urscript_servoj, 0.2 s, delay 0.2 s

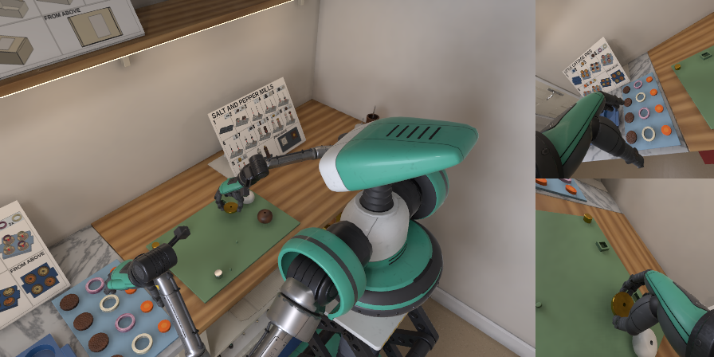R joints 78 27 -81 94 51 -62 42, 546 26 48, -1 0 -100, 87 49 -1, 43, tips 15 17 124, 24 74 125, 6 76 125, -10 40 61, -21 40 55. L joints -4 55 56 126 64 -108 16, 342 480 239, 0 0 -100, -96 -26 0, 96, tips 15 12 123, 21 -106 124, 4 -106 125, -13 -107 122, -28 -104 102. Torso joints 264. Base. Camera -231 654 1037, 52 -55 -65, -73 -69 0
servoj([1.3636, 0.4637, -1.4187, 1.6349, 0.8891, -1.0903, 0.7262]) # right
rq_move(141) # right
set_thumb([0.015, 0.017, 0.124]) # right
set_index([0.024, 0.074, 0.125]) # right
set_middle([0.006, 0.076, 0.125]) # right
set_ring([-0.010, 0.040, 0.061]) # right
set_little([-0.021, 0.040, 0.055]) # right
servoj([-0.0630, 0.9646, 0.9697, 2.2045, 1.1096, -1.8813, 0.2816]) # left
rq_move(0) # left
set_thumb([0.015, 0.012, 0.123]) # left
set_index([0.021, -0.106, 0.124]) # left
set_middle([0.004, -0.106, 0.125]) # left
set_ring([-0.013, -0.107, 0.122]) # left
set_little([-0.028, -0.104, 0.102]) # left
set_torso([0.264])
set_base([0.000, 0.000, 0.0000])

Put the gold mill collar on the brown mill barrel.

servoj([1.3817, 0.4644, -1.4015, 1.6438, 0.9118, -1.1170, 0.7175]) # right
rq_move(180) # right
set_thumb([0.016, 0.043, 0.118]) # right
set_index([0.022, 0.060, 0.122]) # right
set_middle([0.006, 0.063, 0.121]) # right
set_ring([-0.010, 0.041, 0.057]) # right
set_little([-0.021, 0.040, 0.053]) # right
